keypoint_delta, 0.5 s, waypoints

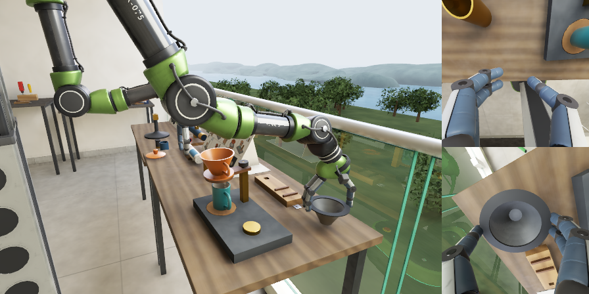R 308 395 659, 0 100 0, -100 0 -5, 108, tips 0 -63 145, 12 62 147, -12 62 147. L -133 294 883, 0 100 0, 26 0 -96, 40, tips 0 29 145, 12 -28 146, -12 -28 146. Base. Camera 471, 0 31 95, 100 1 0

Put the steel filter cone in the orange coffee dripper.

R398352523490497499519501506t500511502i500489502m500491501 L415528658529501512469501488t500500500i500499500m500499500 B500500500
